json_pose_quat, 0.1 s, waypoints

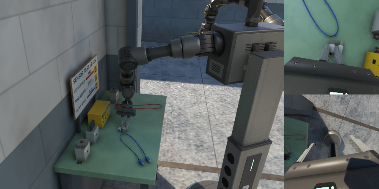R 549 -110 436, 0 0 -100, 0 -100 0, 110. L 261 606 24, -35 23 -91, 53 85 1, 17. Camera -951 980 869, 83 -33 -44, -36 -93 3
{"right": {"position": [0.549, -0.110, 0.436], "rotation": [0.000, 1.000, 0.000, -0.001], "gripper": 0.110}, "left": {"position": [0.261, 0.606, 0.024], "rotation": [0.205, -0.267, -0.940, -0.061], "gripper": 0.017}}

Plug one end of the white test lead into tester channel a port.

{"right": {"position": [0.549, -0.111, 0.436], "rotation": [0.000, 1.000, -0.005, 0.000]}, "left": {"position": [0.261, 0.608, 0.033], "rotation": [0.205, -0.306, -0.927, -0.068], "gripper": 0.009}}
